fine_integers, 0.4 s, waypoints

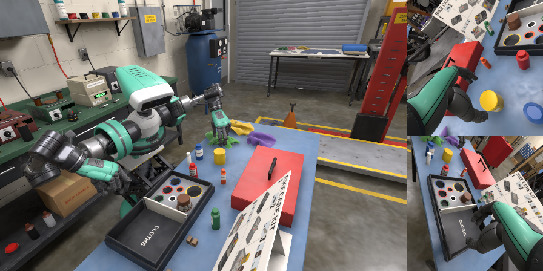R 459 -432 206, 0 0 -100, 64 77 1, 36, tips 15 22 124, 23 72 125, 6 72 125, -10 40 66, -22 39 59. L 523 89 138, 0 0 -100, -81 58 0, 76, tips 15 -1 124, 24 -92 126, 6 -92 125, -10 -41 66, -21 -39 59. Base. Camera 987 -665 663, -51 70 -49, 82 57 -5
45917,-43209,20568,10758,29504,85,3579,1497,2155,12422,2331,7250,12500,613,7218,12547,-972,4021,6574,-2160,3887,5918,52274,8863,13789,-14362,27899,-18,7614,1492,-92,12413,2401,-9194,12570,619,-9218,12545,-980,-4071,6614,-2112,-3886,5948,0,0,0

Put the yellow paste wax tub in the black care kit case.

45923,-43239,20578,10757,29504,73,3588,1497,2157,12424,2328,7256,12498,610,7224,12544,-976,3972,6506,-2100,3882,5842,52213,9306,9989,-14470,27847,-30,7608,1499,-101,12415,2408,-9212,12568,615,-9236,12546,-983,-4077,6616,-2086,-3879,5950,-9,-1,0
